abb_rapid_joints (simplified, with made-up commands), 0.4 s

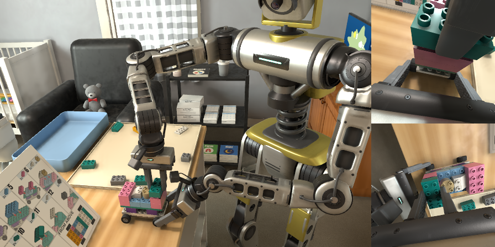R joints 81 32 -98 95 -99 79 25, 444 -114 120, -1 0 -100, 64 -77 0, 30. L joints 22 9 -60 88 13 -43 14, 437 -107 22, 51 -57 -64, -75 -66 0, 89. Torso joints 481. Base. Camera 787 502 686, -53 -71 -47, -78 62 -6
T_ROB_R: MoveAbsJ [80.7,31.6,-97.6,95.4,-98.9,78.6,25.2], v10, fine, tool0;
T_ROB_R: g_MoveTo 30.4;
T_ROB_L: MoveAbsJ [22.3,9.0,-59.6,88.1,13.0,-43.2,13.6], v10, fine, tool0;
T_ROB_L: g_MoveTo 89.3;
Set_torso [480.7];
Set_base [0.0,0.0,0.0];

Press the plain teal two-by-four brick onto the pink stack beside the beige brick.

T_ROB_R: MoveAbsJ [79.3,31.2,-98.2,93.9,-99.9,77.3,24.5], v20, fine, tool0;
T_ROB_R: g_MoveTo 0.0;
T_ROB_L: MoveAbsJ [22.6,8.8,-59.7,87.4,13.6,-42.9,13.3], v10, fine, tool0;
T_ROB_L: g_MoveTo 70.0;
